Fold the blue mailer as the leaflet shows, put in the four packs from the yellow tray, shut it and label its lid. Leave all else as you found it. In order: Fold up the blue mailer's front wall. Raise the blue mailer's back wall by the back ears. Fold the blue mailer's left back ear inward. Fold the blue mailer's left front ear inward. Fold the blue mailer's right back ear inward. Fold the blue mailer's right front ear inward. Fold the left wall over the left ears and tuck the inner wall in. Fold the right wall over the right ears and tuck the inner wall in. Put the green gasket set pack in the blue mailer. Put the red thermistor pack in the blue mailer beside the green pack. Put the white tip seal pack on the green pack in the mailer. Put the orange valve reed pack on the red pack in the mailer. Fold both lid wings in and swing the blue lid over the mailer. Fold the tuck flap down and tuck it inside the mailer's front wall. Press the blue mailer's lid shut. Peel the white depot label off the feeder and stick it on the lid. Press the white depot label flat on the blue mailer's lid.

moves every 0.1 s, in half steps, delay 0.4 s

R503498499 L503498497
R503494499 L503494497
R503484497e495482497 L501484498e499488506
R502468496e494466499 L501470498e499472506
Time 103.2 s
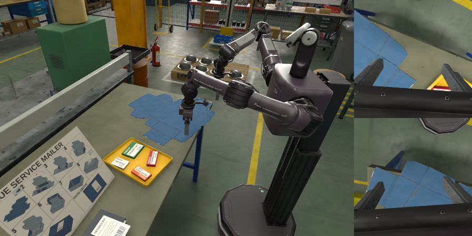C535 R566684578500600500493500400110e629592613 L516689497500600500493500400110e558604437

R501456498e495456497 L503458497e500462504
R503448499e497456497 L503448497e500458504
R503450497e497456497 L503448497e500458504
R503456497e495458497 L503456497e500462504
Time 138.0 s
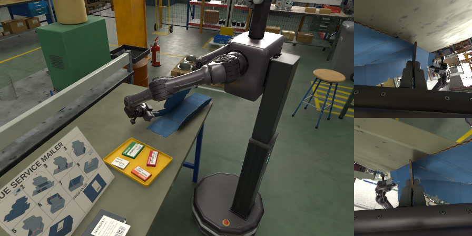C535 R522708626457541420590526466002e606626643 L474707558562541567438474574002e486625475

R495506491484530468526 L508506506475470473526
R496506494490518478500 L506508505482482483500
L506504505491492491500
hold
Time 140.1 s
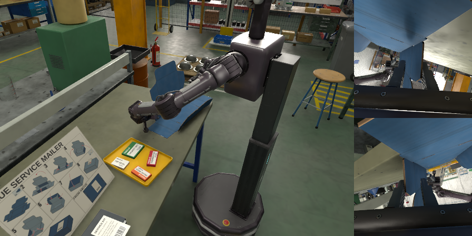C535 R525706629440542432565476428028e625633642 L474708558545544578411522539028e493632460

R553526481564474466527e502454514 L502500492491510520500
R552528478567474465535 L502502492490510522505
R549528476564476466500 L499500493492510523500
R538530469556480469500 L502502492491508520500
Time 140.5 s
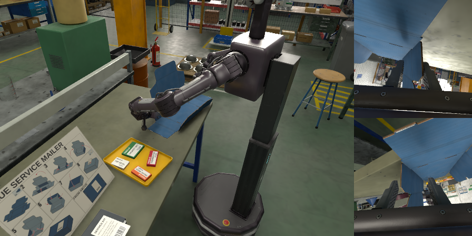C535 R537706633455567441570487430070e631623646 L474708557543555572411512544034e492629459

R504532449541486477500 L502500492491508520500
R474534433527494484500 L502500492491510520505
R472534447516498490500 L501502494493510521500
R487530472 L504502491491508520500
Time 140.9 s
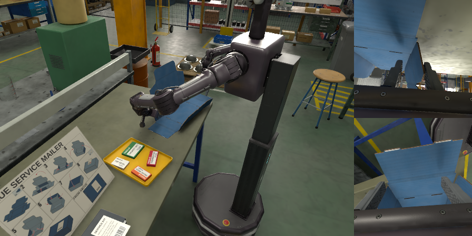C535 R547712628484596476580499441105e628618647 L474709555538566565413501550039e491625458

R498520490 L523502484487504523500
R503520495 L542502480484500526500
L553504481482496520500
L552502489482496511500
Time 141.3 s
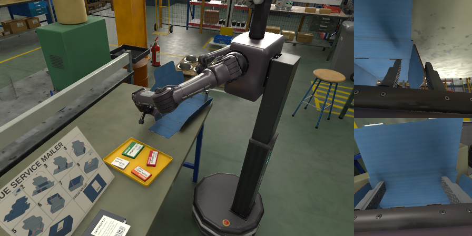C535 R542719617492599489582500443105e614623645 L474710553531576557418491556044e491623456

L553502500478498505500
L554500512473498501500e480502544
L552500522468500498500e474510570
L546504528465500499500e474520594
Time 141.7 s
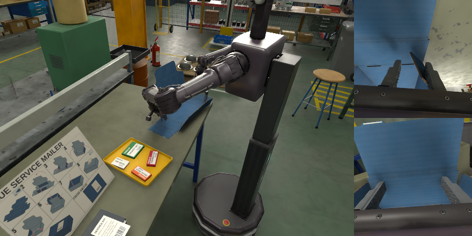C535 R542719617493599489582500443105e613624645 L483710549519585549419486556044e492621451

L541510535463500498500e476520614
L534514540461502498500
L526516539467502500500e492506622
L518516528475502502500e497492596
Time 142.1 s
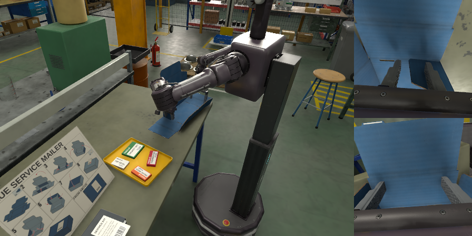C535 R542719617493599490582500443105e613623645 L494711552517594529418497557044e489622459

L505508494492500503500e497490525
L494502462506500505500
L476498443513500506500
L462492440515500507506
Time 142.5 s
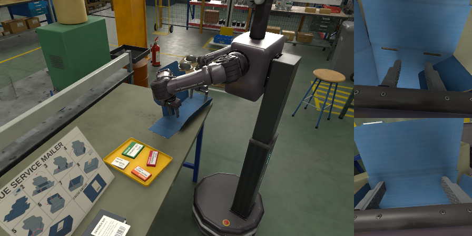C535 R542719617493599489582500443105e613624645 L501714560517599502419513557044e485624489

L456490442513500506500
L461488442510500507519
L472488436506500505500
L488488431505500504524
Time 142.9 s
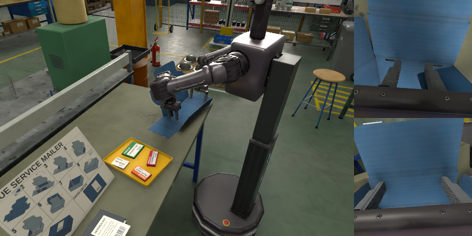C535 R542719617493599489582500443105e613624645 L496714550512599509418505557044e485622474

L510490432501500503500
L528494440496500500511
L545498459491500500500
L555500481491500500500
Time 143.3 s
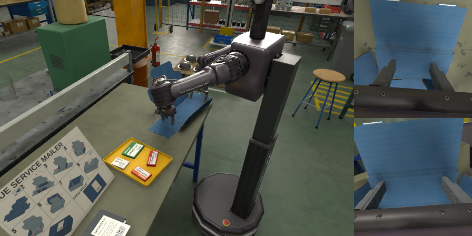C535 R542719617493599489582500443105e613624645 L490711536508599515418498557077e489617456

L553502518493500501500e484508534
L541502545494500504500e476518562
L505498551497498503500
R501520489497500503500 L471498548498496504500
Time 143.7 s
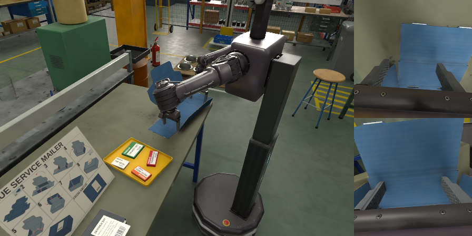C535 R542719617493599490582500443105e613624645 L497711526507599511418500557088e491615450

L455496534494498504500
L459494536493500506493
L472494546493500506500e483498565
L486496553493498506483e482488576
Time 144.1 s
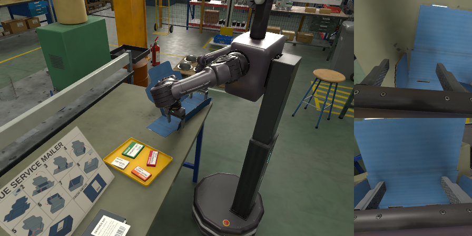C535 R542719618493599490582500443105e613623645 L500711534505600506418501557088e487618461

L503498556496498505500e486484577
L517500554497500503481e490486573
L526504549e497498563
L529510547500500500506e503508556
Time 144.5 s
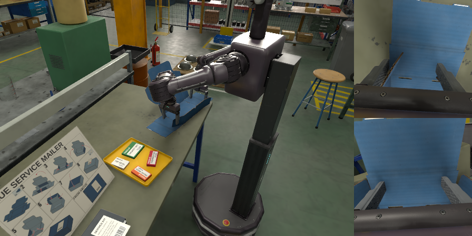C535 R542719618493599490582500443105e613623645 L493710544502600501418501557081e484617475

L532518546
L531522543502500501522
L527522537
L522520528500500500520
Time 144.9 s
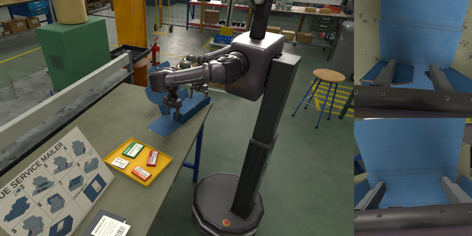C535 R542719618493599490582500443105e613624645 L498711555500600499418501557062e483616489

L514514517
L507510510
L504510502
L501512498
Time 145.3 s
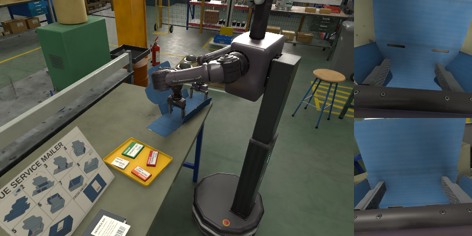C535 R542719618493599490582500443105e613624645 L504716563500600499418501557098e485620498

L499516497
L501516498
L501512498
hold
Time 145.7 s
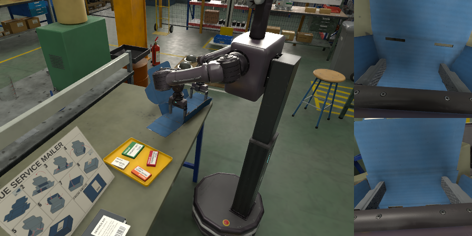C535 R542719618493599490582500443105e613624645 L505718565500600499418501557099e486622499

hold
L501500498
L500492500
L496490505500502500500
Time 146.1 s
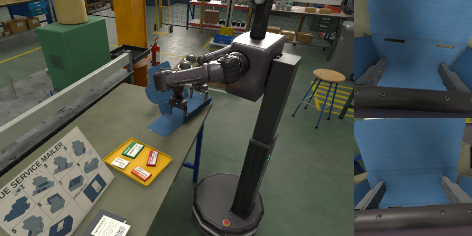C535 R542719618493599490582500443105e613624645 L505719565500600500418500557099e486622499

L493496510500504500500
L495508506500504500500
R503518493 L499516502
R505506494 L501514498
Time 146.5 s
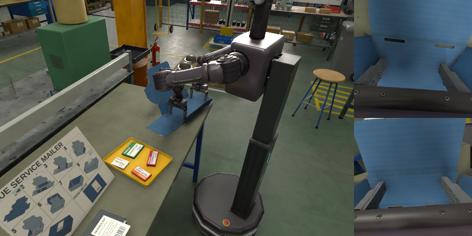C535 R542719618493599490582500443105e613624645 L504718565500600499418500558099e486622500

R508492497497502503485
R522480519493502506500
R531472547489504510468
R528476557485504513500
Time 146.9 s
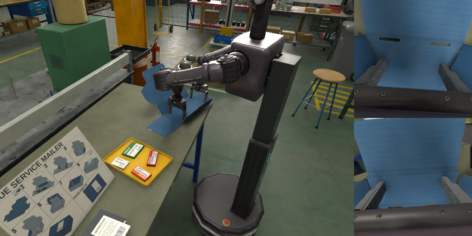C535 R542719617493599490582500443105e613624645 L504719566500600500419500559099e486622501

R510482555482502516465e553478505
R471482548478500523500e523486502
R439480540475498530482
R426480536474498532500
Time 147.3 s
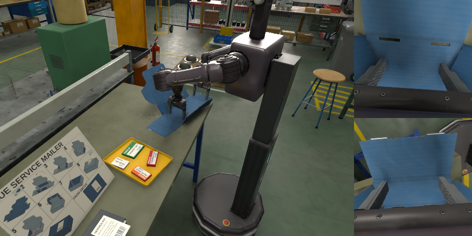C535 R548714625486598482581501441080e625620647 L504719566500600500419500559099e486622501

R425484533475498530496
R428490522477498525500
R436496505482498520500
R449500476490500511500
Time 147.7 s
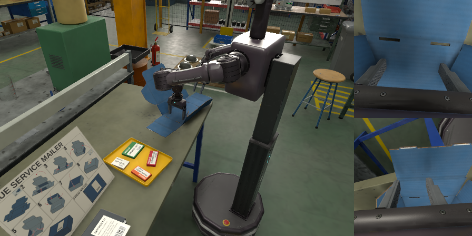C535 R537710635467588465581506441048e627619647 L504719566500600500419500559099e486622501

R469504453
R500504452510502498500
R533504462518502495500
R545504464519502493500
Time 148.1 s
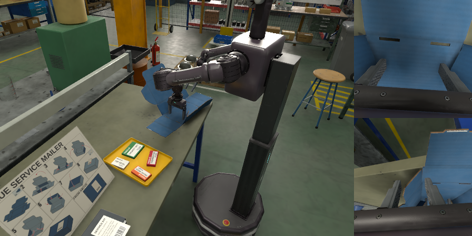C535 R523709637456577453580510441044e619623646 L504719566500600499419500559099e486622501

R539504463517502492500
R533502458513502491500
R525500452510502489500e501492503
R515500448508502482500
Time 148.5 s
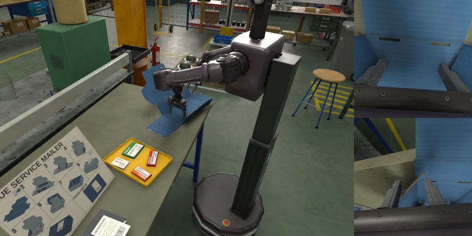C535 R528710628457582462580514441044e626623646 L504719566500600500419500559099e486622501

R505500447509502476500
R497502446510500469500
R491506447512500466500
R483510452512500466500
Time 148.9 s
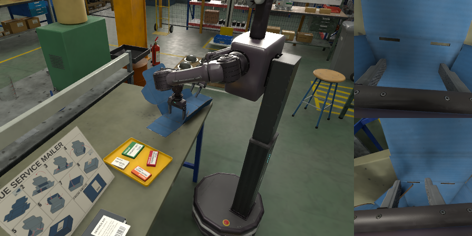C535 R533710619463588469580513441044e628622646 L504719566500600499419500559099e486622501

R477514454510498465500
R476518460510498469500
R483516475508498477500e415492465
R511510496505500494500e475478497
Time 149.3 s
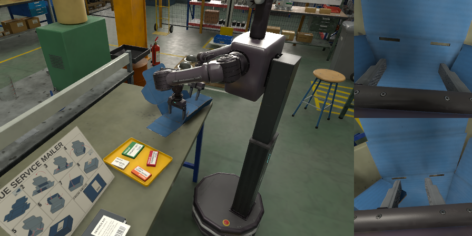C535 R531711607487597478580497441044e607624644 L504719566500600500419500559099e486622501

R536502517503500508500e539484525
R546496539502500514500
R544492553503500517505
R539492558502500514500
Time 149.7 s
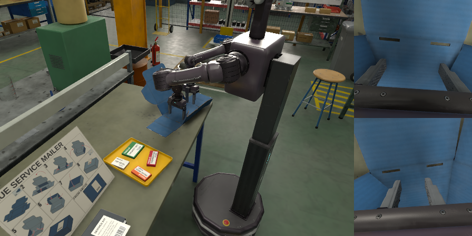C535 R528714601504599483580487441044e591624637 L504719566500600500419500559099e486622501

R539490558501500512519
R551488548503500508500
R565488535503500503524
R569490512502500501500
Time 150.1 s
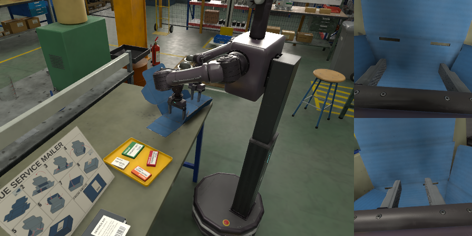C535 R539713612492599486581498441044e609620645 L504719566500600500419500559099e486622501

R565494493503500497511
R554498470503500493500
R535500452503500493500
R500502443503500493500e458510500
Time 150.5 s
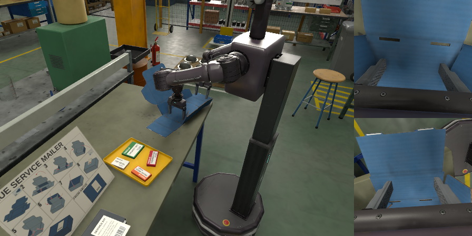C535 R552711620488599488581502441078e626616648 L504719566500600500419500559099e486622501

R472504447505500494500e430514498
R459500483504500495500
R461496522504500495500
R460494534506500496500
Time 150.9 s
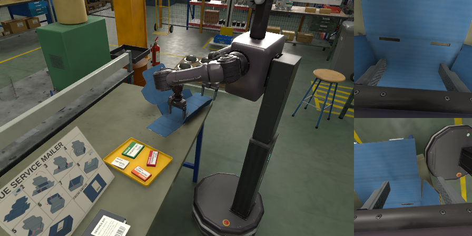C535 R560711612492599490581501441088e629616648 L504719566500600500419500559099e486622501

R454494527506500496494
R447496510507500494500e434496489
R443496494509500495483e419484484
R448498480e422474483
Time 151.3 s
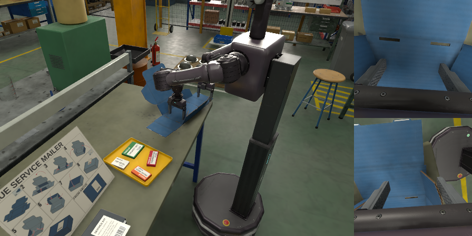C535 R550710612496600495581500441088e615618647 L504719566500600500419500559099e486622501

R453500469503502499484e430478481
R459508461
R464516455501500498507
R469518453
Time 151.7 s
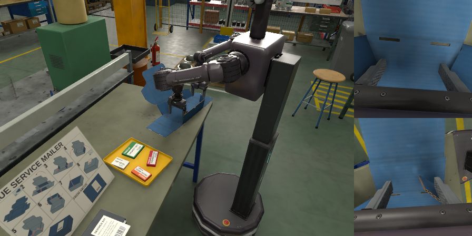C535 R539709612500600499581500441071e600615644 L503719566500600500419500559099e486622501

R472520456
R484514473
hold
hold
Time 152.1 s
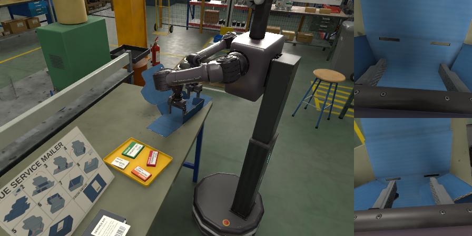C535 R530712603500600501580500441062e588616639 L503719566500600500419500559099e486622501

hold
hold
hold
hold
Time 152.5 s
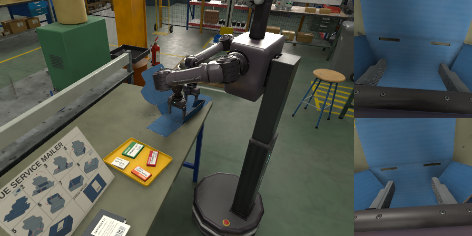C535 R528714599500600501580500440069e585617636 L503719566500600500419500559099e486622501

hold
R500500500
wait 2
R492510490500500500515
R483518479500500500540
R487514481500500500540
R494506489500500500540
R497506497
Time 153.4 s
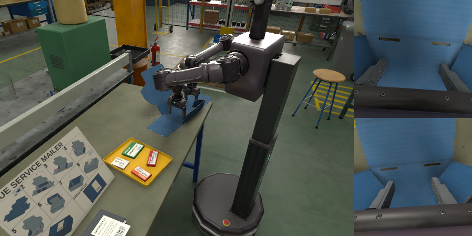C535 R528714599500600500580500441069e584618636 L503719566500600500419500559099e486622501

R500510500
R502510501
R502508501
hold
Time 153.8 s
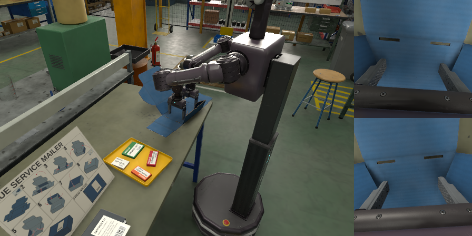C535 R525717596501600500581500441106e581620633 L503719566500600500419500559099e486622501

hold
hold
R502500501500500500489
R507496508
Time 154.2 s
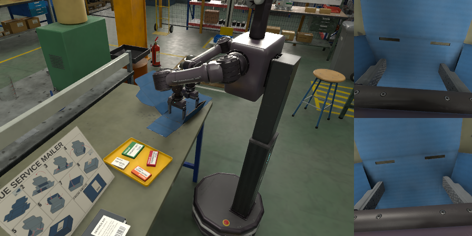C535 R525719596500600500580500441110e581620633 L503719566500600500419500559099e486622501

R515490516500500500462
R524484529
R530478540500500500486
R538468551e545474532
R541458554500500500520e550464534
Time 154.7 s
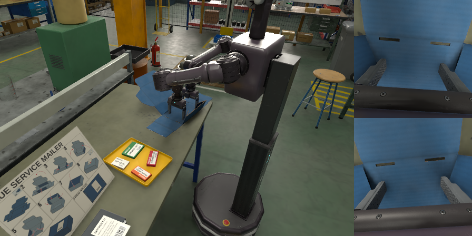C535 R527718598500600501580500440088e583620635 L503719566500600500419500559099e486622501

R533442548e546458530
R518428533501500503528e528444520
R498426508e499432506
R484436486502500501500e476432495
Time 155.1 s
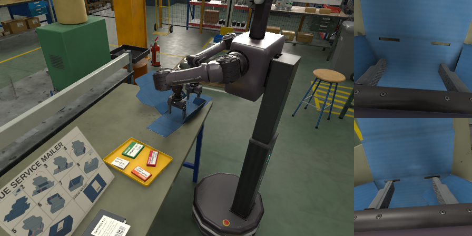C535 R533712607500600501580500440072e591616640 L503719566500600500419500559099e486622501

R478458472e462450487 Le501508503
R479478470e464474483
R487492481
hold
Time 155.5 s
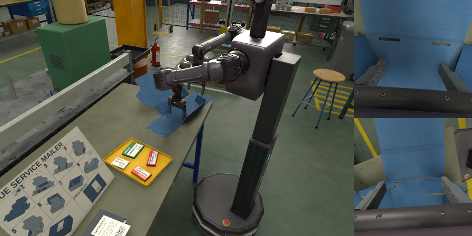C535 R535695611498600501580502441103e596600644 L503719566500600500419500559099e486621501

hold
hold
R493498506497498497500
R484494515496498494506e485488493
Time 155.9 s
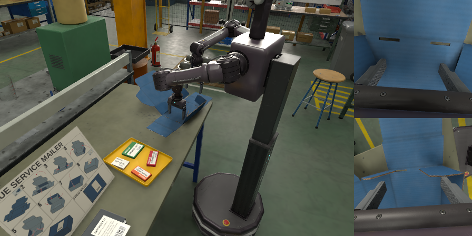C535 R532693607498600502580502440103e591597642 L503719566500600500419500559099e486622501

R472492527493500490500e474478486
R463492536491498487507e464474479
R459498536493498490500e459488474
R458508533495500496500e463502476
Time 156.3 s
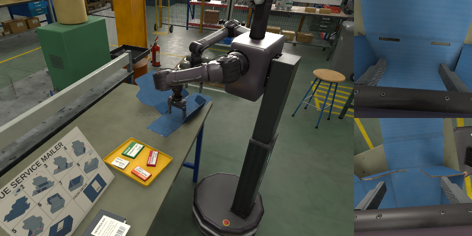C535 R530692609501600500581499441103e590596641 L503719566500600500419500559099e486622501

R472528522
R485538513
R505526498
R522508486502500501500
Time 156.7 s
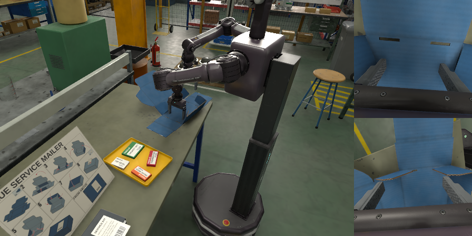C535 R522692617508600494581490442110e582593636 L503719566500600500419500559099e486622501

R529496480
R529492480
R529496480
R530498479
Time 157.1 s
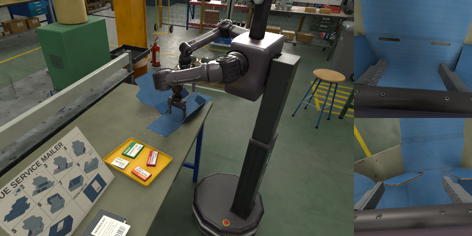C535 R522698617508600494581490442110e581596636 L503719566500600500419500559099e486622501

R532500479
R530504479499500497490
R527506480499504497500
R523506480499508497478
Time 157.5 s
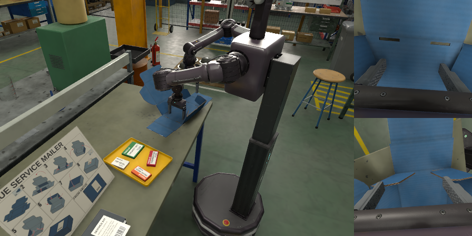C535 R527696613507600495581491442110e584595638 L503719566500600500419500559099e486622501

R515506487499510497500
R508504493501510498500e499500502
R504502495500506500500e498498499
Re498498499
